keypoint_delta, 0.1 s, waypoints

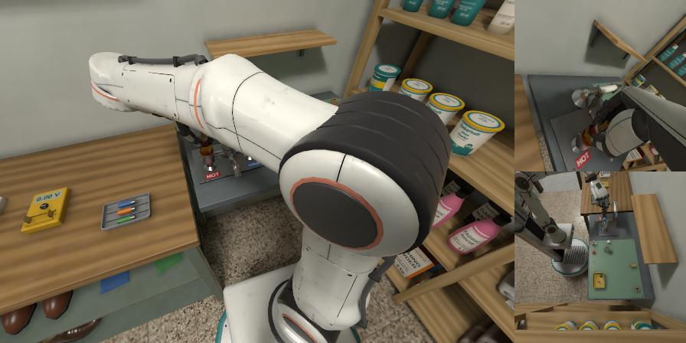R -167 419 502, 5 100 7, 58 -8 81, 13, tips 21 51 176, 34 86 178, 9 85 177, -14 61 80, -31 59 72. Base. Head -17 49. Camera 1416, 0 75 66, 100 0 0

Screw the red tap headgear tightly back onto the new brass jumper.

R501502502496501495503500505t500497500i500502500m500502500r500500500l501500500 B500500500 E503501
